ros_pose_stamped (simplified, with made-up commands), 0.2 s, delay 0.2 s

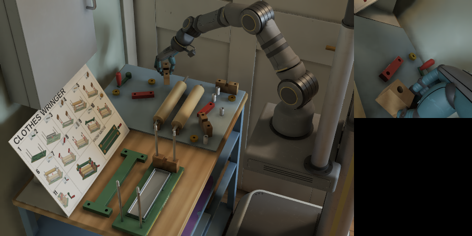R 578 -116 84, 0 0 -100, 90 43 0, 17, tips 13 21 105, 17 50 106, 3 51 105. Base. Camera -87 1379 1249, 29 -70 -65, -93 -38 -1
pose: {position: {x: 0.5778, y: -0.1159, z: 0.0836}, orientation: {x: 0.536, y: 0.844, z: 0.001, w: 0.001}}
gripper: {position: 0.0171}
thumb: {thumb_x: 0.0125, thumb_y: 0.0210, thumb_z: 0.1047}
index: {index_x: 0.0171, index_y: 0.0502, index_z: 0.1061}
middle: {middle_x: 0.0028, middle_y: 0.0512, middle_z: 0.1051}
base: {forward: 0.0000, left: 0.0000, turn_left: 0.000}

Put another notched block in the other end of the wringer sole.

pose: {position: {x: 0.5281, y: -0.0086, z: 0.1491}, orientation: {x: 0.484, y: 0.875, z: 0.000, w: -0.003}}
gripper: {position: 0.0022}
thumb: {thumb_x: 0.0137, thumb_y: 0.0367, thumb_z: 0.1007}
index: {index_x: 0.0170, index_y: 0.0396, index_z: 0.1027}
middle: {middle_x: 0.0032, middle_y: 0.0467, middle_z: 0.1031}
base: {forward: 0.0001, left: -0.0001, turn_left: 0.000}
